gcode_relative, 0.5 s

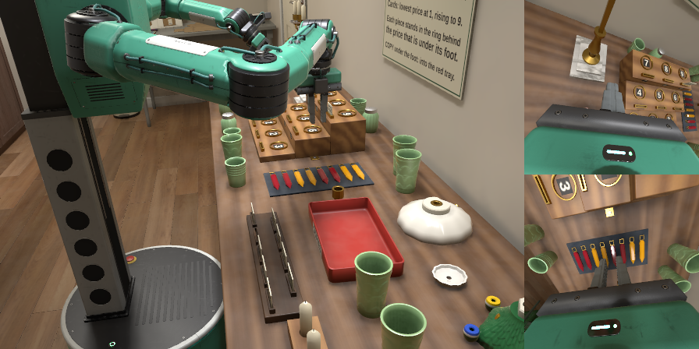R 568 -173 916, 1 0 -100, 100 -1 1, 18. L 562 356 945, 66 -26 -70, -8 -96 27, 0. Base. Camera 303 -1229 1313, 9 89 -46, 99 -14 -6

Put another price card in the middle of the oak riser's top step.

T1 G91 G1 X-54.1 Y-106.8 Z-9.3
T2 G91 G1 X-0.1 Y-0.3 Z0.1 A0.0 B0.0 C0.0 S0.4
